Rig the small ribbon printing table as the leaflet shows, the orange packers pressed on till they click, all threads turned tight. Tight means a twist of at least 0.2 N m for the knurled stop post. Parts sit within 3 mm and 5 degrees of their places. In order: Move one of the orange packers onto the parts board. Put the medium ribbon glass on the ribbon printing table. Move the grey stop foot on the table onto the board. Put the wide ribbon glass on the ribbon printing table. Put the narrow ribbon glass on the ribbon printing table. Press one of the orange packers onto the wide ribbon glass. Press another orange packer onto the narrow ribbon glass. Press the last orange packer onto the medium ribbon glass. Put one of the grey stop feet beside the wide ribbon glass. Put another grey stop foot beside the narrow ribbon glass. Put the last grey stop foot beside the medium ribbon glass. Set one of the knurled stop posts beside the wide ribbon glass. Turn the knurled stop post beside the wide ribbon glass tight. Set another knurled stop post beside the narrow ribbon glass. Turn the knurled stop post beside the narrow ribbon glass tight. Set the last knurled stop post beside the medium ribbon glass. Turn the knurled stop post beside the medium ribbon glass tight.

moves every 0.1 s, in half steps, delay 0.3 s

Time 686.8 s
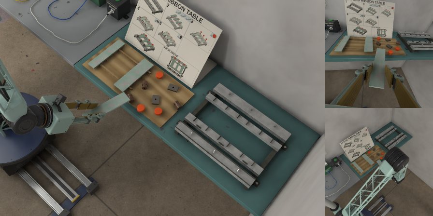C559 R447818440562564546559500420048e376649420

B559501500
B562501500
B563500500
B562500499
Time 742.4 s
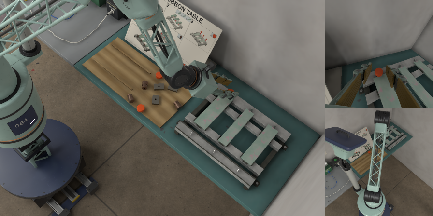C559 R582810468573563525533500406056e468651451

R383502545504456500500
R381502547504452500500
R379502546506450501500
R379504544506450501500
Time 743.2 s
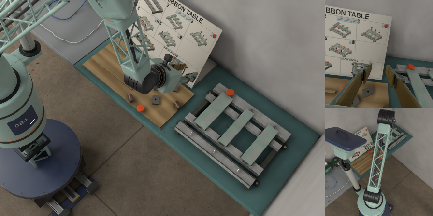C559 R535806485554561558575497433056e458641441

R442532522504476502500
R471542511504484502500
R489532505
hold
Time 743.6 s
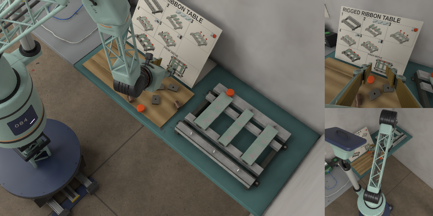C559 R514808493539559571588498453056e458642438

hold
hold
R500524500500500502500
R498548500
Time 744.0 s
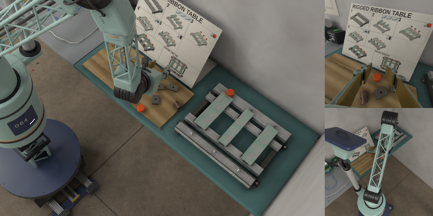C559 R510814495534558574591499459056e464648436

R500558500500500502500
R500546498
R500526498
R500510500
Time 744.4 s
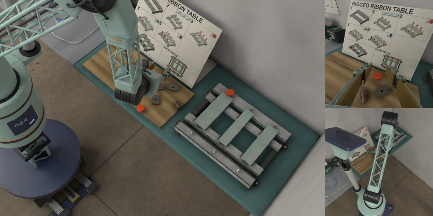C559 R510819495533559574591500460056e467652435

hold
hold
hold
hold
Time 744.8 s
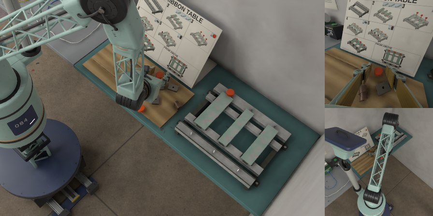C559 R510825495532559574592501460056e472658434

hold
R500498498
hold
hold
hold
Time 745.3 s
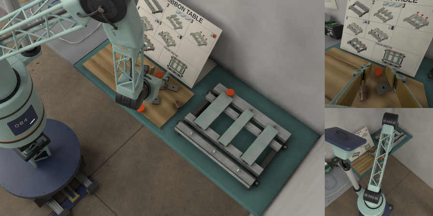C559 R510825495532559574591500460056e472658434

R500500500500500500464
hold
hold
hold
hold
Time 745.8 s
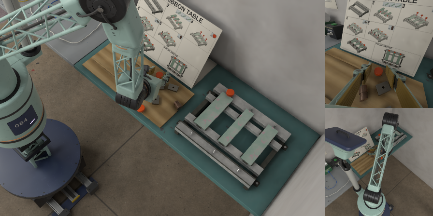C559 R510825494532559574591500459056e472658434

hold
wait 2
R500474500
R502444500
R511420495498504500500
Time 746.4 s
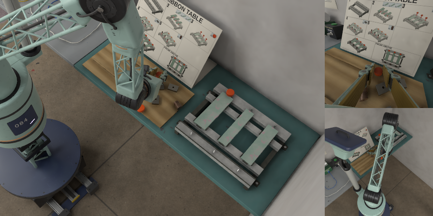C559 R510825494532559574591500459032e472658434

R525416488500512500500
R555434475500516500500
R582456462502520498500
R603482452502524498500
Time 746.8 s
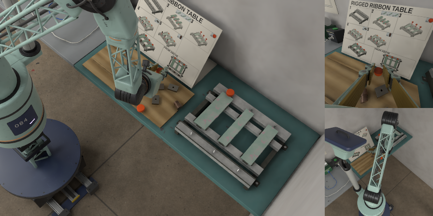C559 R511815494534559573591500458032e464648436

R610492446500528498500
R612498445498532498500
R612500447498534496500
R612500445498536496500
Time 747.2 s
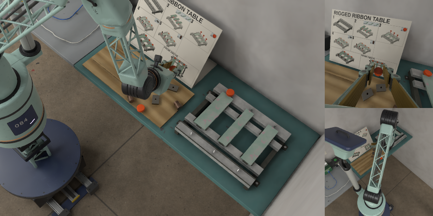C559 R526805487542560568585502447032e457641436

R612502445496536496500
R610500444496536498500
R610500446496536498500
R612502447496536498500
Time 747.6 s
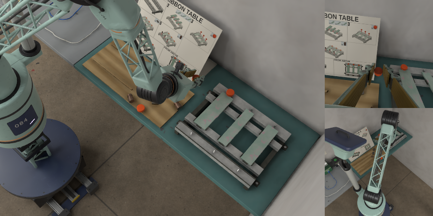C559 R550804475555560559572502430032e460645435

R612502447496534496500
R608500446496532496500
R604502448496530496500
R597504453496526496500
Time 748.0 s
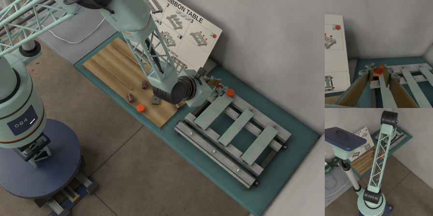C559 R574805464566560544554502416032e464649437

R586510458498522498500
R561522470498516498500
R536530481
R515522491498506496500
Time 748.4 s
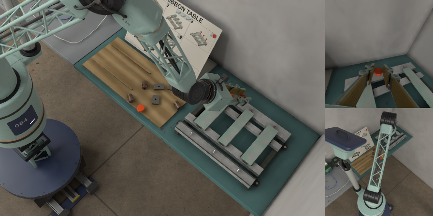C559 R596805453573560531538501408032e470655438

R504510498
hold
hold
hold
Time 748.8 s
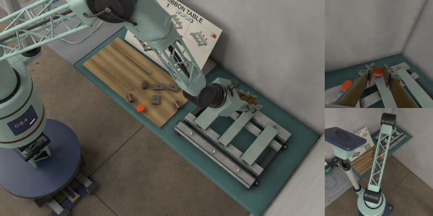C559 R606809448576560526532501405032e475661438

hold
R500502498
R500506498498500498500
R498508498
R500510500
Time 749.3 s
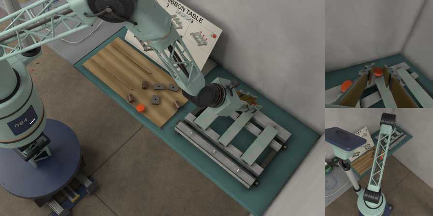C559 R605810449576560525531500405032e475661438

R500510500
R500512500
R500512500
R500512500
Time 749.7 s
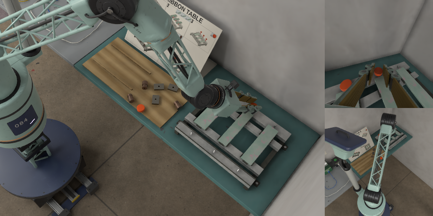C559 R605811448577559525531499405032e476663438

R500510498
R500510500
R500512500
R500514500
